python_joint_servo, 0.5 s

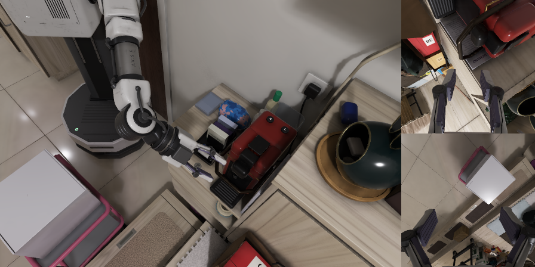R joints 157 0 74 0 -83 0, 564 -248 423, 0 0 -100, 0 100 0, 96. L joints 120 14 52 -68 -57 52, 750 561 249, 23 78 -59, -58 59 56, 40. Torso joints 561. Camera 979 486 794, -51 8 -86, 4 100 6
right.servo_j([2.740, 0.000, 1.288, 0.000, -1.450, 0.000])
right.gripper.move(0.096)
left.servo_j([2.091, 0.244, 0.904, -1.194, -0.990, 0.908])
left.gripper.move(0.040)
torso.move(0.561)

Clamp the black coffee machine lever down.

right.servo_j([2.740, 0.001, 1.289, 0.000, -1.449, 0.000])
left.servo_j([2.116, 0.236, 0.906, -1.177, -1.011, 0.887])
